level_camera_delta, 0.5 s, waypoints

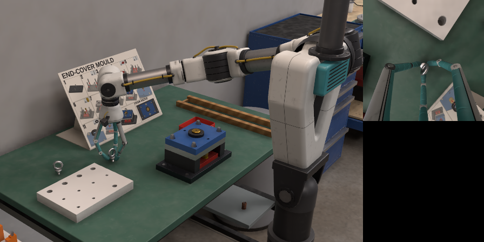R -219 865 1558, 1 100 0, -79 0 61, 19, tips 0 -15 199, 15 9 199, -13 8 200. Base. Camera 1735, 1 42 91, 100 -3 0

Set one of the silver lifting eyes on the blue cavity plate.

R500500500500500500483t500510497i487493496m512493495 B500500500
